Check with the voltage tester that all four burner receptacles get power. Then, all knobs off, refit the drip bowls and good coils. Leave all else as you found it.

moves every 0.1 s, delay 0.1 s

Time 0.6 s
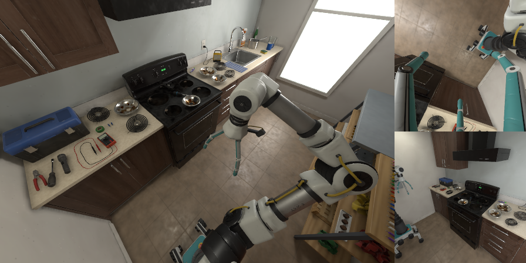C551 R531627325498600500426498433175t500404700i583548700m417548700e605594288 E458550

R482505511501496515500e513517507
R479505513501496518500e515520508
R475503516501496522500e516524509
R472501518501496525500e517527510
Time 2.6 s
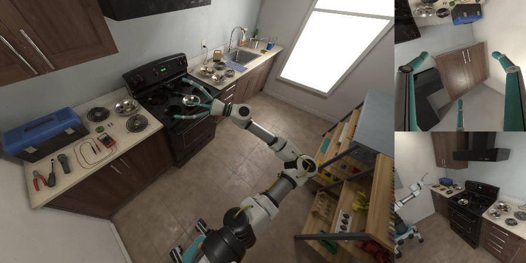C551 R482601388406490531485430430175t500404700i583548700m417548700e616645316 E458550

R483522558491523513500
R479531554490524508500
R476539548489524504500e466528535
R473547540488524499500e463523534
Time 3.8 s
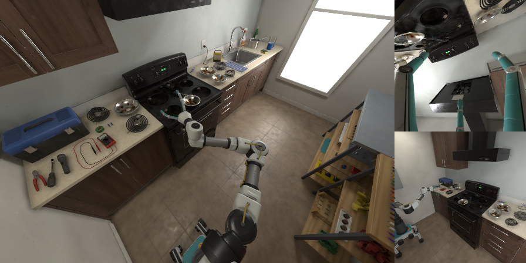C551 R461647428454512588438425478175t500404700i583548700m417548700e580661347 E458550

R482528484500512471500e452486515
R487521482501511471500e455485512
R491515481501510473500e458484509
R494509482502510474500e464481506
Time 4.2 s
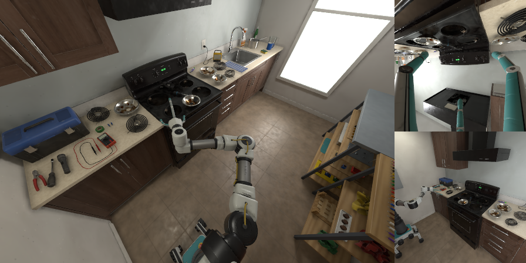C551 R455660424474525593414451489175t500404700i583548700m417548700e563656353 E458550

R497504482503509476500e467482504
R499501483503508478500e472482502
R501499484503507481500e475485501
R502497487503507484500
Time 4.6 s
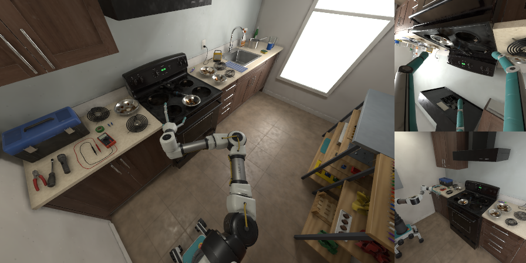C551 R455663418492527596402479498175t500404700i583548700m417548700e551650355 E458550

R502495488503506487500
R502495490502505489500
R501496492501503492500
hold
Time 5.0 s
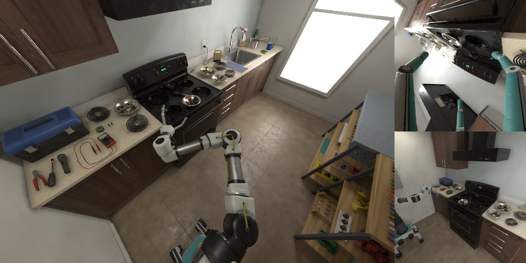C551 R457662415503525597400496504175t500404700i583548700m417548700e545646355 E458550

Re499498500
R500498498
R500498498
hold
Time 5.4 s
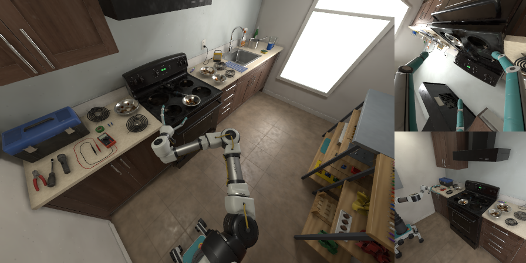C551 R457661414505524597400500505175t500404700i583548700m417548700e543645354 E458550

hold
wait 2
R500498498
R500497497
hold
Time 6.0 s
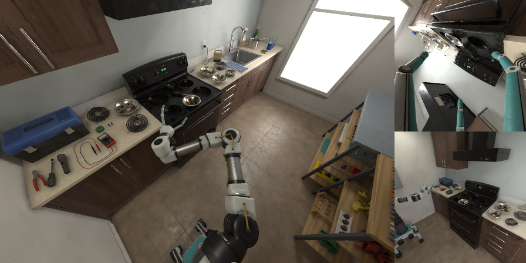C551 R457661413505524597400500505175t500404700i583548700m417548700e544645354 E458550

hold
hold
hold
B501497502
B501492505
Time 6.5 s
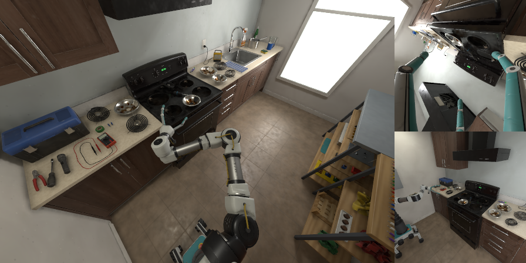C551 R457660413505524597400500505175t500404700i583548700m417548700e544644354 E458550

B502485508
B503480511
B505474514
B506469517
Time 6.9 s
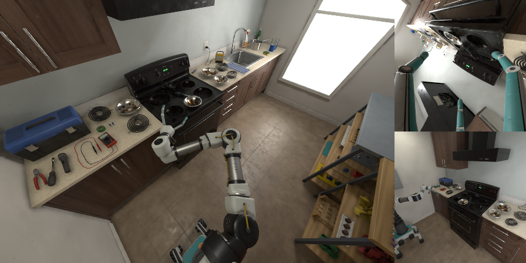C550 R458660414505524597400500505175t500404700i583548700m417548700e546645356 E458550

B507463520
B508459523
B509454526
B510450529
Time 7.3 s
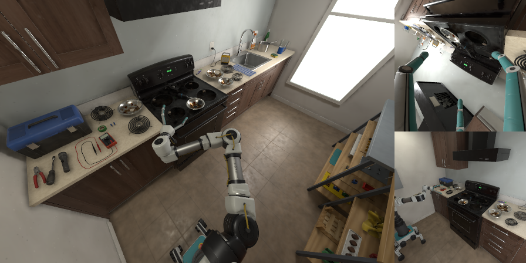C550 R458660414505524597400500505175t500404700i583548700m417548700e546645356 E458550

B511445531
B512441533
B512437535
B513434537
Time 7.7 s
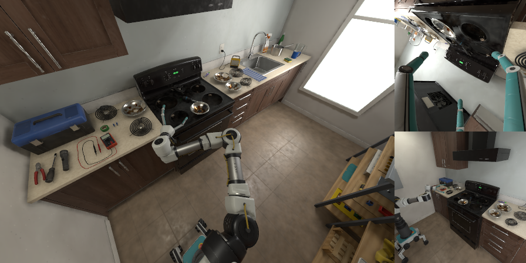C550 R458660414505524597400500506175t500404700i583548700m417548700e546645356 E458550

B514432538
B515429540
B515427541
B516425542
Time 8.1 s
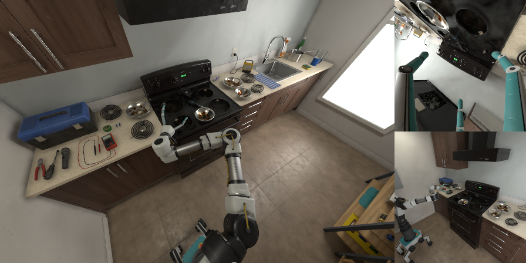C551 R458661414505525597400500506175t500404700i583548700m417548700e545645355 E458550

B516424542
B516423543
B516423544
B516423544
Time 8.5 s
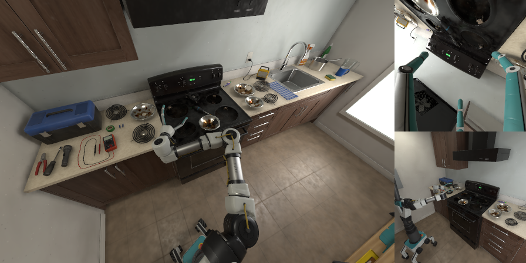C551 R458661414505525597400500506175t500404700i583548700m417548700e545645355 E458550

B516424543
B516425542
B516426542
B515427541
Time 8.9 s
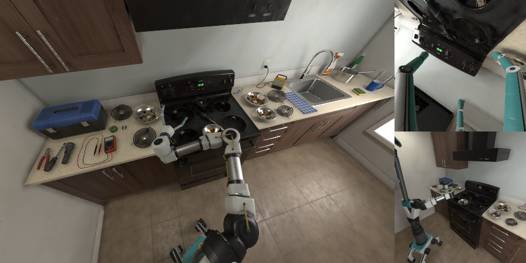C551 R458660413505525597400500506175t500404700i583548700m417548700e544644354 E458550

B514430539
B514433538
B513436536
B512439534
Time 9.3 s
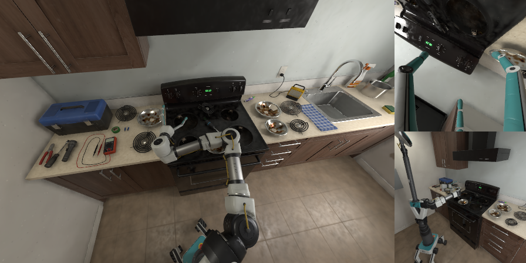C551 R457660413505525597400500506175t500404700i583548700m417548700e543644354 E458550

B511442532
B511446530
B510451528
B509456525
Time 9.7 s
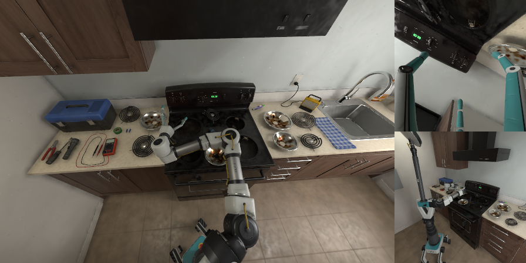C551 R457660413505525597400500505175t500404700i583548700m417548700e543644354 E458550

B507461522
B506466519
B505471517
B504476514
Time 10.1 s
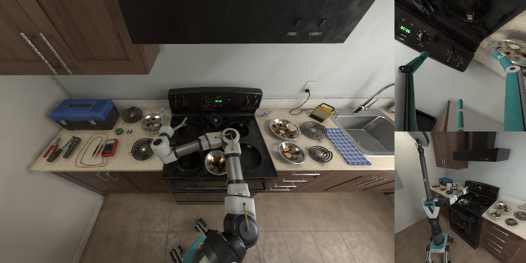C551 R457660412505525597400500505175t500404700i583548700m417548700e542644353 E458550

B503482510
B502488506
B501494503
hold
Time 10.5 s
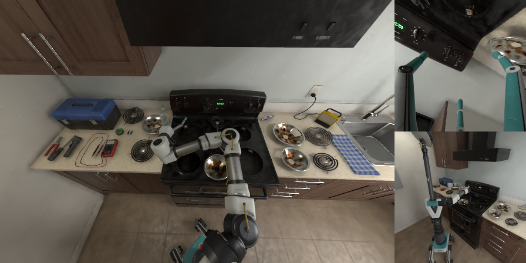C551 R457660412505525597400500505175t500404700i583548700m417548700e542644354 E458550

hold
hold
hold
hold
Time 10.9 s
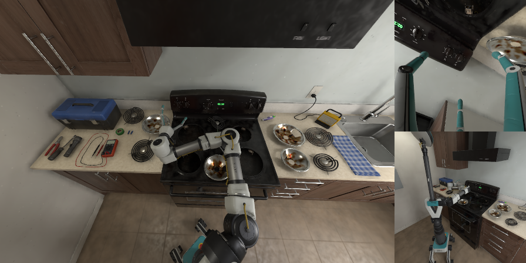C551 R457660412505524597400500505175t500404700i583548700m417548700e543644354 E458550

R502501509t500503500i497498500m503498500
R502504520t500509500i492496500m508496500
R502509538t500512500i490494500m510494500
R503513550t500511500i490494500m510494500
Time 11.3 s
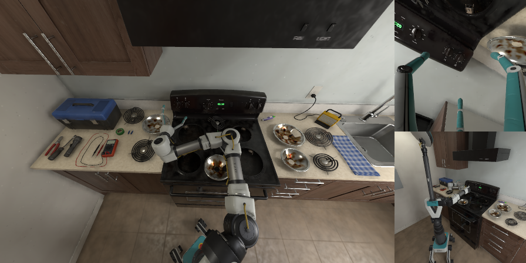C551 R457661416505524597400500506170t500409700i579545700m421545700e544645355 E458550

R503514557t500511500i490494500m510494500e505509501
R504514556t500511500i490495500m510495500e502508501
R503510547501499500500t500511500i490495500m510495500e499506501
R502507534t500511500i490494500m510494500
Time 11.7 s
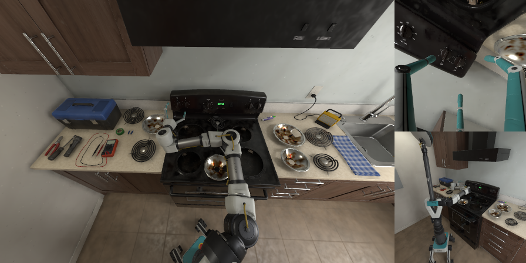C551 R459666434506525597400500506137t500425700i565537700m435537700e545648354 E458550

R501503520t500511500i491494500m509494500
R500501511t500511500i490494500m510494500
Rt500511500i490494500m510494500
Rt500511500i490494500m510494500
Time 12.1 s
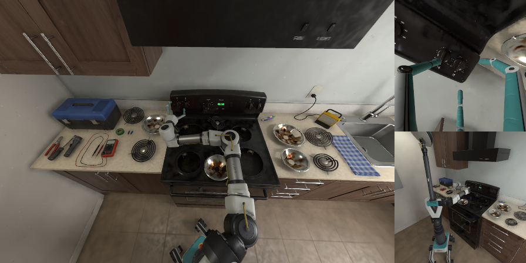C551 R459668444505524597400500506107t500440700i552530700m448530700e545649355 E458550

Rt500512500i490494500m510494500
Rt500512500i490494500m510494500
Rt500512500i490494500m510494500
Rt500512500i489494500m511494500
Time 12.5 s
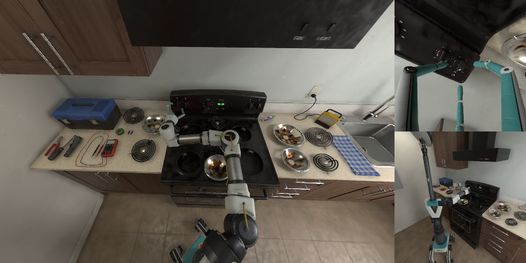C551 R459669445505524597400500505076t500456700i538522700m462522700e545649355 E458550

Rt500512500i489494500m511494500
Rt500505499i495497499m505497499
Rt500518495i478487493m522487493
Rt500503500i497498500m503498500
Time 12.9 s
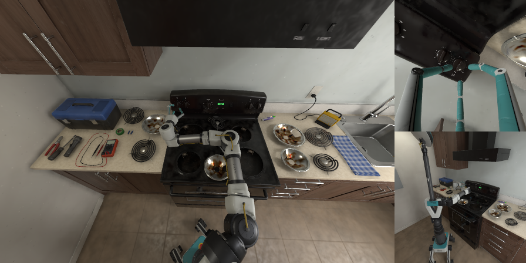C551 R459669445505524597400500505048t500470700i526515700m474515700e545649355 E458550

Rt500512497i485492496m515492496
Rt500493502i508505503m492505503
Rt500494502
hold
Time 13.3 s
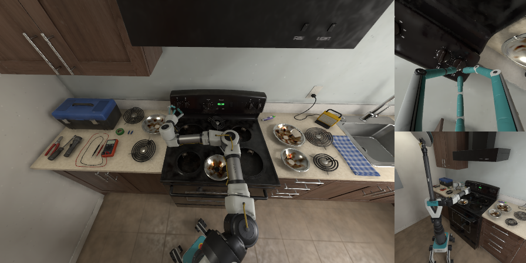C551 R459669445505524597400500505020t500481697i513508697m487508697e545649355 E458550

hold
R499499507
R499501516
R499503526
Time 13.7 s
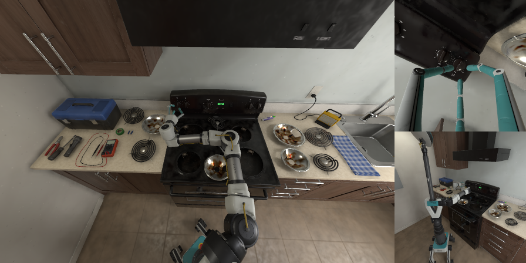C551 R459669445505524597400500505039t500474700i522513699m478513699e544649355 E458550

R500505530t500503500i498499500m502499500
R501504529t500509500i493496500m507496500
R501503523t500501500i499499500m501499500
R500502513t500505498i493496498m507496498
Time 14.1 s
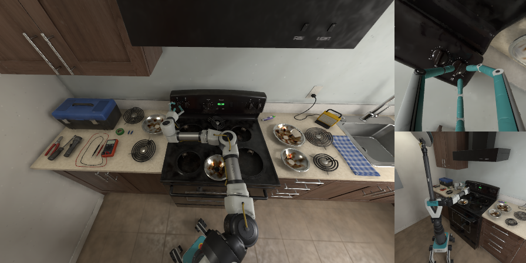C551 R459670455505524597400500506032t500478700i520512699m480512699e542651355 E458550

R500500505t500503500i498499500m502499500
Ri497498501m503498501
R500497499500501503500t500503501i498499501m502499501
R501497499501505519500t500501500i499499500m501499500e500504500
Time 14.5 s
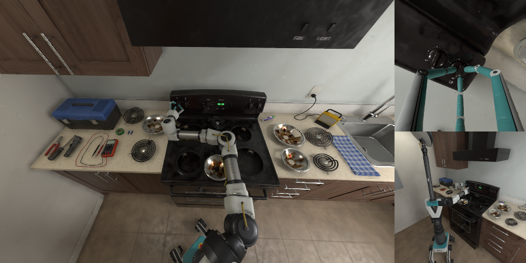C551 R459671459505524597400500505023t500482699i516509699m484509699e541651355 E458550

R500497499502509538500t500507498i492495497m508495497
R501497498503513553500t500512496i486492495m514492495
R501497498503515560500t500514495i484491494m516490494
R501497498503515560500i490494496e500521500
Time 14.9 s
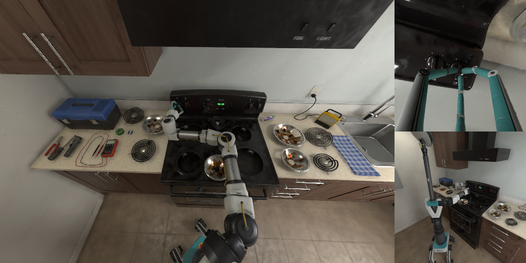C551 R459671459505524597404473512013t500485699i510505698m489508698e541654355 E458550

R501497498502514556500t500510497i494495498m503493498
R500497498502509539500t500507498i499497499m499495499
R500498496t500505499i500498500m498497500
R499496488t500502500i500499500m500499500
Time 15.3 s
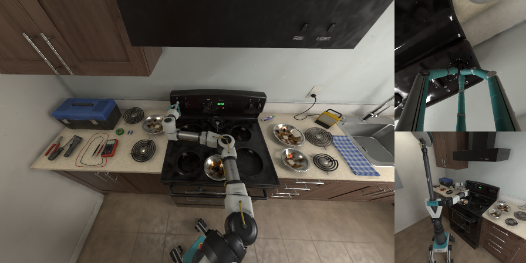C551 R460671459505525597451416524006t500487698i505504697m495507697e540661355 E458550

R500493479500500498500t500500499i501500500m501500500
R506493478500497486500t500499499m500500499
R514494484499494473500t500495500i505503500m496502500
R523498492498490459500t500489501i512507501m488505501e524485499
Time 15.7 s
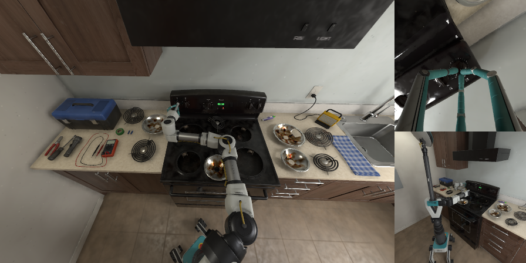C551 R460670455505524597454414524007t500487698i506504697m494507697e542661355 E458550

R526500496498488451500t500489501i514508502m486506502e527482498
R528500497498487447500i510505502m489504502
R527500497498487448500i505502501
R523500500498489455500
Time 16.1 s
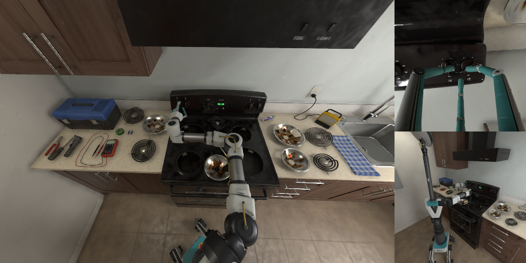C551 R467669453505524597418446517034t500475699i519512698m482513699e552655355 E458550

R518500503498491465500t500502500i499499500m502498500
R512503511499495478500t500507500i493496500m507495500
R506504517499498489500t500511500i491495500m509494500
R502503515t500502500i497498500m504498499
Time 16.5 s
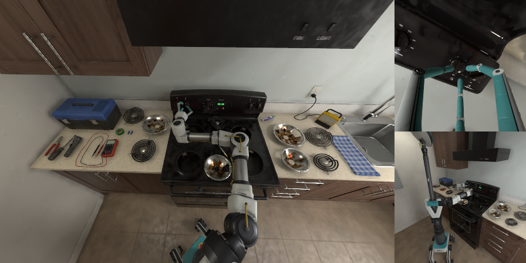C551 R475670454505524597400494506035t500475699i521512699m480512699e558652353 E458550

Rt500507498i491495497m510494497
Rt500503500i498499500m501499500
R500498498500500504500t500504499i496498499m503498499
R500497498501505520500t500507498i493496497m508495497e500504500
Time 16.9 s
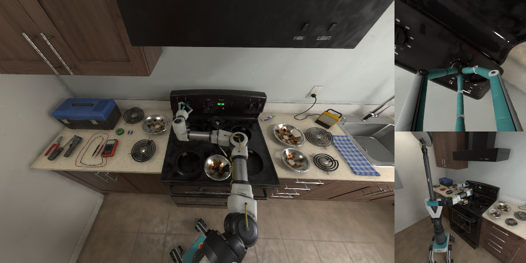C551 R476671458505524597400500505013t500485698i510506698m490506698e556652353 E458550

R500497499502509539500t500511496i487492494m513492494
R500496499503514553500i490494496
R501497499503515559500t500513496i493495498m508491496
R501497498503515560500m506489497e501517500
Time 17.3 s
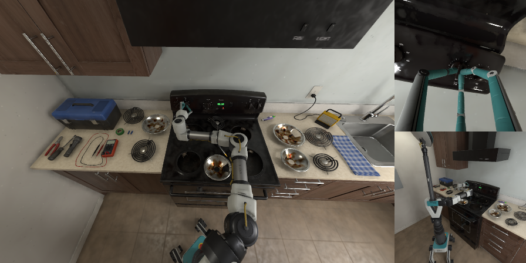C551 R476671459505524597407465514006t500486698i506503696m496507696e556655354 E458550

R501497498503514556500
R501497498502509539500t500510497i494494498m506489497
R500497497501505520500t500507498i496496499m504492498
R499495486t500503499i499499499m502498499
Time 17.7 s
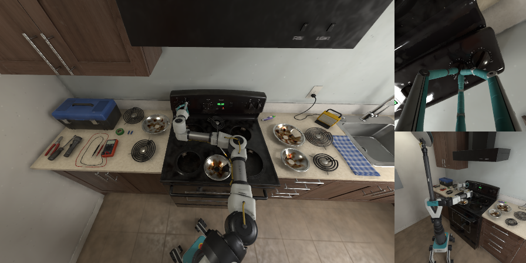C551 R476670458505524597451416524005t500487698i505504696m495506697e556660354 E458550

R498493475t500500499i500501500m500501500
R498490465t500499499i501501499m499501499
R500489465t500493501i506504501m493504501
R500492476t500488502i513507502m487506502
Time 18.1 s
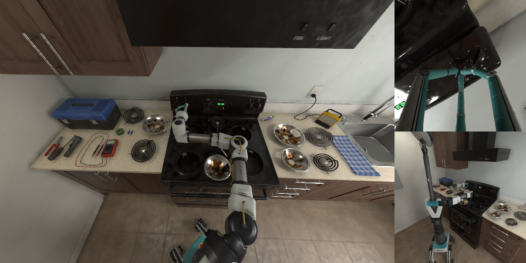C551 R476669452505524597456414524007t500487697i506504696m494507697e558661353 E458550

Rt500489502i514507503m486505502
Rt500494501i510505502m490503501
R500498498
Ri502501500
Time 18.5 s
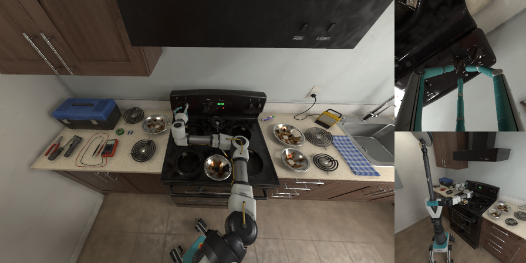C551 R476668447505524597456414524037t500474700i521512699m479512699e559660353 E458550

R502498498
R512498497500499497500e514497497
R527498496500498494500e527496494
R548498494500497488500e548496487
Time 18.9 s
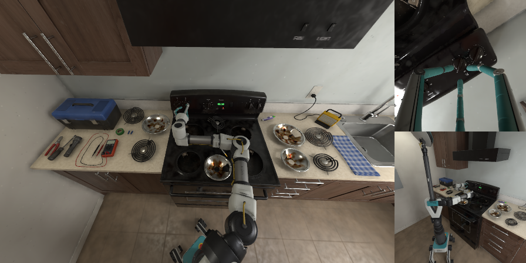C551 R477667446505524597455414524039t500474700i522513699m478513699e560660353 E458550

R566498492499496484500
R578498491499496481500
R584498490499495480500
R585498491499495480500
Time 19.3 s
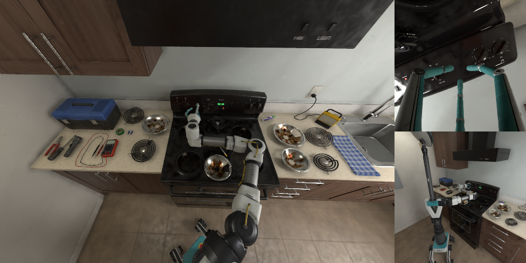C551 R496667444505524597440423522039t500474700i522513699m478513699e579659347 E458550

R585498492499495479500
R585497493499495479500
R586497495500495479500
R586497495500495479500
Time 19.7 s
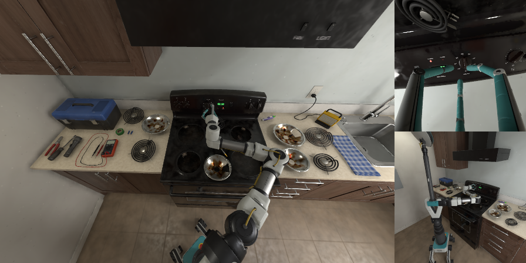C551 R529667441505524597420443518039t500474700i522513699m478513699e603660332 E458550

R586497494499495479500e549502441
R585498491499495479500e545503438
R585498488499495480500e539502437
R585498486499495480500e535499435
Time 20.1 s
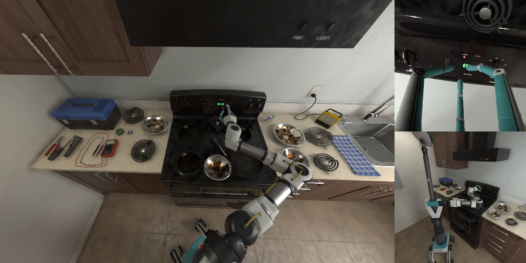C551 R559667440505524597407465513039t500474700i522513699m478513699e620660311 E458550

R585498485499495479500e529494437
R583498486499495479500e523491441
R578497490500495481500
R560499500500496486500
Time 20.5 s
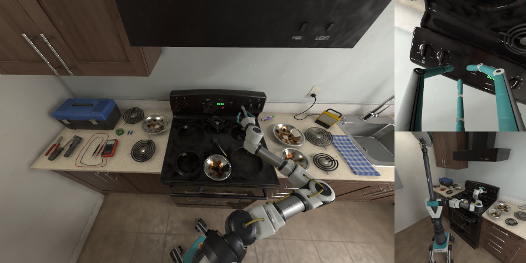C551 R588667435505524597401489508039t500474700i522513699m478513699e631659290 E458550

R539502511500498491500
R518503515500499495500
R506502512500500498500
R501500506
